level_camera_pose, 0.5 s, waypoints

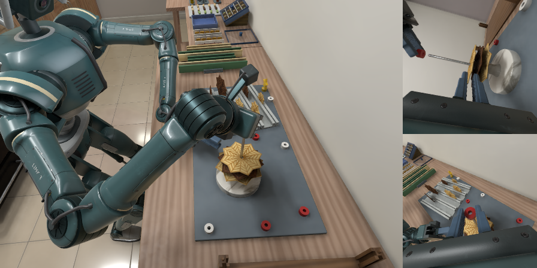R 90 352 380, 48 61 63, 80 -1 -60, 24. L 27 511 438, 78 0 -62, 0 100 0, 11. Base. Camera 635, -3 73 68, 100 4 0
R523588345548561563580499440024 L507628360578500438500600500011 B500500500

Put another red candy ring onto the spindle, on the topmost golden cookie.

R523592345548561563580499440019 L507628359
